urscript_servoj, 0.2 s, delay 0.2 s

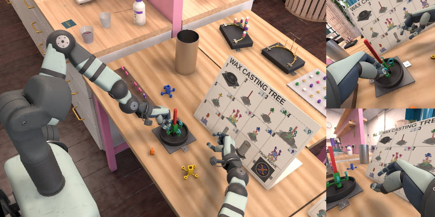R joints 77 30 85 70 2 -23 -50, 618 22 76, -15 84 -52, 87 37 34, 17, tips 13 19 105, 13 59 105, 5 37 62, -8 34 56. L joints 138 39 30 127 24 25 -3, 506 158 79, 13 -37 -92, -98 -16 -8, 0, tips 12 -35 104, 14 -43 105, 6 -37 54, -8 -36 48. Torso joints 683. Base. Camera 65 -477 1093, 36 54 -76, 84 -54 1
servoj([1.3512, 0.5192, 1.4857, 1.2260, 0.0346, -0.4083, -0.8665]) # right
rq_move(202) # right
set_thumb([0.013, 0.019, 0.105]) # right
set_index([0.013, 0.059, 0.105]) # right
set_middle([0.005, 0.037, 0.062]) # right
set_ring([-0.008, 0.034, 0.056]) # right
servoj([2.4023, 0.6826, 0.5211, 2.2109, 0.4245, 0.4387, -0.0505]) # left
rq_move(255) # left
set_thumb([0.012, -0.035, 0.104]) # left
set_index([0.014, -0.043, 0.105]) # left
set_middle([0.006, -0.037, 0.054]) # left
set_ring([-0.008, -0.036, 0.048]) # left
set_torso([0.683])
set_base([0.000, 0.000, 0.0000])

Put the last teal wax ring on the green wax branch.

servoj([1.3515, 0.5215, 1.4851, 1.2248, 0.0343, -0.4119, -0.8661]) # right
set_index([0.012, 0.059, 0.105]) # right
servoj([2.4016, 0.6770, 0.5193, 2.2114, 0.4314, 0.4490, -0.0421]) # left
set_thumb([0.013, -0.043, 0.102]) # left
set_index([0.015, -0.036, 0.103]) # left
set_middle([0.006, -0.037, 0.055]) # left
set_ring([-0.008, -0.035, 0.048]) # left
set_base([0.000, 0.000, 0.0001])
